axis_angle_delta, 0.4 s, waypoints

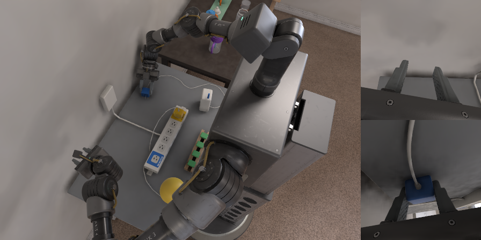R 557 -213 20, -15 65 -75, -97 -22 0, 41. L 562 277 225, 80 -14 -58, -18 -98 0, 45. Base. Camera 103 472 1176, 16 -46 -87, -91 -40 4

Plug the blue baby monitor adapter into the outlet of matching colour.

right position: -0.1 0.1 0.6; rotation: 0.61 -0.48 0.63 0.4; gripper: 3.1
left position: 0.0 0.0 0.0
base: 0.0 0.0 0.0
